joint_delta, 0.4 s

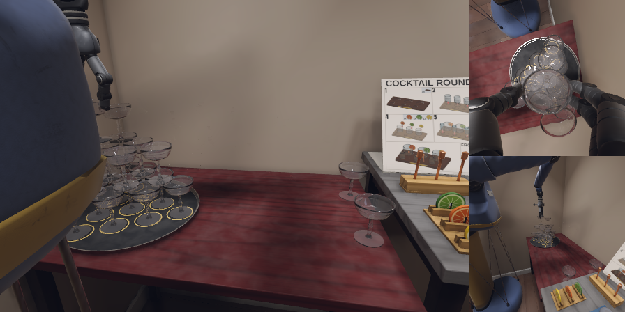R joints 109 1 -107 104 -70 14 122, 616 199 352, 0 0 -100, 33 95 0, 80, tips 0 -53 176, 15 50 178, -15 49 178. Torso joints 804. Camera -13 -315 446, 92 20 -34, 21 -98 -3

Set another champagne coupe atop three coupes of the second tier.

R499500500500500499500485t500510499i500491499m500491499
